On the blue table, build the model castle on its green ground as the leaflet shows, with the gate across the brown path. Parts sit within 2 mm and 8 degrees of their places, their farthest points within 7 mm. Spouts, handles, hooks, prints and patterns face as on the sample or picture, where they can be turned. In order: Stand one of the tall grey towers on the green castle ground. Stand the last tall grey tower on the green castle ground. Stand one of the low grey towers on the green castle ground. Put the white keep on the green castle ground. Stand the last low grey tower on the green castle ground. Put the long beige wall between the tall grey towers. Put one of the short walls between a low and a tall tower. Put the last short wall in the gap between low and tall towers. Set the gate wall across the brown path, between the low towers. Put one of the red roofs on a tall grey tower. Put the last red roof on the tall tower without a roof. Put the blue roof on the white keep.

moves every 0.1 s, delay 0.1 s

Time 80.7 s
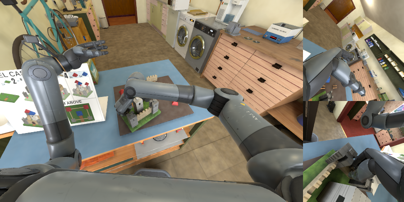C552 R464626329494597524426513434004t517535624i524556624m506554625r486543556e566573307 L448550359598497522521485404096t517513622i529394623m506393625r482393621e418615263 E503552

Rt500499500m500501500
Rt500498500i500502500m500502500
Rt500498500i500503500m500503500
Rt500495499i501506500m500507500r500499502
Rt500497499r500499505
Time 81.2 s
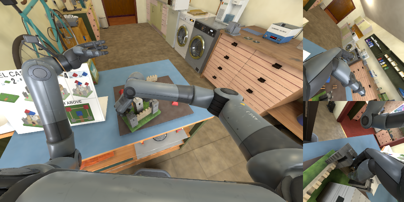C552 R464626329494597525426513434011t517531624i525560624m506558625r486543556e565573307 L448550359598497522521485404096t517513622i529394623m506393625r482393621e418615263 E503552

Rt500499499i500503500r500499505
Rr500499505 Lr501516502
Rt500501500r500499505 Lr504543493
Rr500499505 Lr505563466
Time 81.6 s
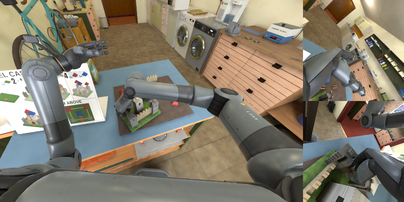C552 R464626329494597525426513434016t517530623i525563624m506563625r487541563e565573306 L448550359598497522521485404096t517513622i529394623m506393625r484410622e418615263 E503552

Rr500499504 Lr503550448
hold
hold
Lr500501493
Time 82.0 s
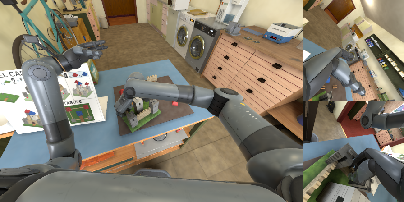C552 R464626329494597525426513434016t517530623i525563624m506563625r487540567e565573307 L448550359598497522521485404096t517513622i529394623m506393625r487460571e418615263 E503552

R500499500 Lt500499501i500501501m500502500r500500495
R500489500 Lt500493502i499507501m500507500
R500476500 Lt500489502i499511501m500512500
R501465501498504498500 Lt500490501i499514500m500512500
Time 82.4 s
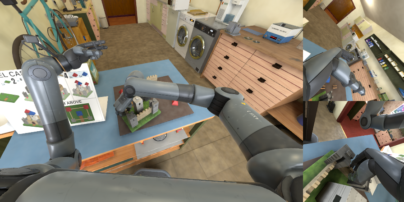C552 R464621329494597525426513434016t517530623i525563624m506563625r487540567e566571307 L448550359598497522521485404091t517507623i528401625m506400625r487460567e418615263 E503552

R503460502495510497500 L501500500t500489500i499512500m500512500
R508460504493513496500e504478505 L506505506499500506500t500490500i499512500m500512500
R515462506492515496500 L513512513498500513500t500489500i499513500m500512500
R521466509492516497500 L520520521497500516500t500487500i499512500m500512500
